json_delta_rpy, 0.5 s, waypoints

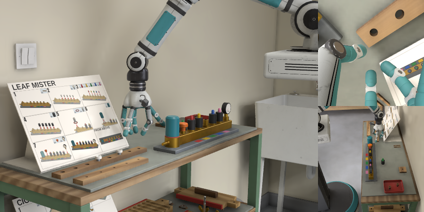R 621 183 82, 0 -1 -100, 98 -19 0, 31, tips 0 -24 147, 112 -36 130, 14 19 147, -14 19 146, -111 -36 131. Camera -163 1670 441, 42 -89 -16, -90 -43 1

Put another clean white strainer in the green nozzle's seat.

{"arm": {"position": {"x": -0.1, "y": 127.7, "z": -3.8}, "rotation": {"roll": 0.4, "pitch": -0.1, "yaw": 0.1}, "grip": 0.19, "thumb": {"thumb_x": 0.0, "thumb_y": -0.1, "thumb_z": 0.0}, "index": {"index_x": 1.5, "index_y": -0.1, "index_z": -2.0}, "middle": {"middle_x": 0.1, "middle_y": 0.3, "middle_z": 0.1}, "ring": {"ring_x": 0.5, "ring_y": -0.7, "ring_z": 0.2}, "little": {"little_x": -2.2, "little_y": -0.7, "little_z": -2.2}}}
